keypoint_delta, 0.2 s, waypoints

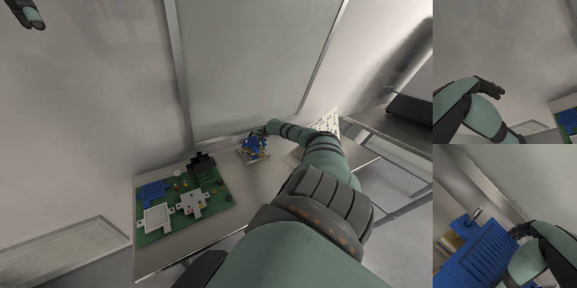R 238 586 682, -4 100 1, -41 -3 91, 81, tips 13 -20 99, 18 92 102, 4 92 104. L -258 3 268, 0 100 0, 72 0 -70, 81, tips 13 10 103, 18 -89 104, 3 -90 105. Base. Head -46 41. Camera 692, 0 66 75, 100 0 0

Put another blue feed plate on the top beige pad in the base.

R499519501498500503502501495t499520505i499473504m501487501 L500500500499501501499500501 B500500500
